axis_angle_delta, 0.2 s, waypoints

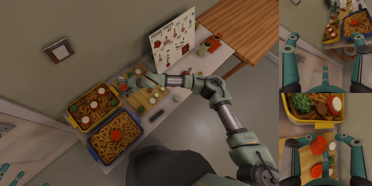R 664 -42 70, 48 44 -76, 87 -38 33, 60, tips 0 -38 147, 32 18 146, -34 20 147. L 443 462 247, 57 -74 -34, -81 -58 -9, 142, tips 0 82 147, 71 -41 147, -71 -41 147. Base. Camera 336 96 840, 29 -25 -92, -50 -86 7

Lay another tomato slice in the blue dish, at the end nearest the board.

right position: -2.4 1.4 1.3; rotation: -0.01 0.02 1.00 4.1; gripper: 5.6; thumb: 0.0 0.2 0.0; index: 0.0 0.0 0.0; middle: 0.2 -0.2 0.0
left position: 0.0 0.0 0.0
base: 0.0 0.0 0.0
